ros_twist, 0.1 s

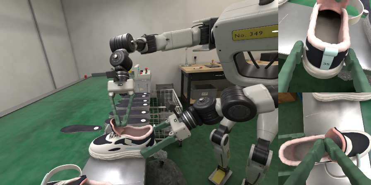R 821 -214 117, 38 42 -82, 74 -67 0, 0. L 761 -160 30, 65 -58 -50, -67 -75 0, 87. Camera 1009 148 363, -58 -75 -32, -77 63 -8

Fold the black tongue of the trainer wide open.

right_twist: {linear: {x: 0.000, y: 0.001, z: 0.000}, angular: {x: 0.00, y: 0.00, z: 0.00}}
right_gripper: {position: 0.000}
left_twist: {linear: {x: 0.000, y: 0.001, z: 0.000}, angular: {x: 0.00, y: 0.00, z: 0.00}}
left_gripper: {position: 0.077}
